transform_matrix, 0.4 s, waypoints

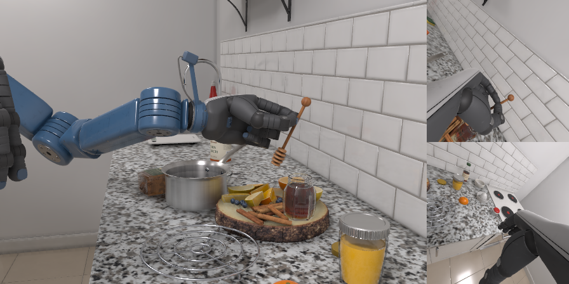R 759 69 240, 0 0 -100, 100 0 0, 136, tips 21 -15 175, 30 148 177, 6 149 178, -18 150 173, -40 147 146. L 967 593 233, 96 21 -18, 22 -98 0, 0, tips 24 -56 155, 26 -76 156, 9 -64 89, -15 -61 79, -31 -60 72. Camera 1264 -163 355, -54 82 -20, 83 55 0
right matrix: -0.001 1.000 -0.001 0.759 1.000 0.001 -0.002 0.069 -0.002 -0.001 -1.000 0.240; gripper: 0.136; thumb: 0.021 -0.015 0.175; index: 0.030 0.148 0.177; middle: 0.006 0.149 0.178; ring: -0.018 0.150 0.173; little: -0.040 0.147 0.146
left matrix: 0.172 0.216 0.961 0.967 0.041 -0.976 0.213 0.593 0.984 0.003 -0.177 0.233; gripper: 0.000; thumb: 0.024 -0.056 0.155; index: 0.026 -0.076 0.156; middle: 0.009 -0.064 0.089; ring: -0.015 -0.061 0.079; little: -0.031 -0.060 0.072

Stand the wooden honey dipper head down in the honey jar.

right matrix: 0.000 1.000 -0.002 0.760 1.000 0.000 -0.002 0.069 -0.002 -0.002 -1.000 0.239
left matrix: 0.012 0.237 0.971 0.995 0.031 -0.971 0.236 0.605 0.999 0.027 -0.019 0.236; thumb: 0.025 -0.062 0.151; index: 0.028 -0.068 0.151; ring: -0.015 -0.062 0.079; little: -0.030 -0.059 0.074
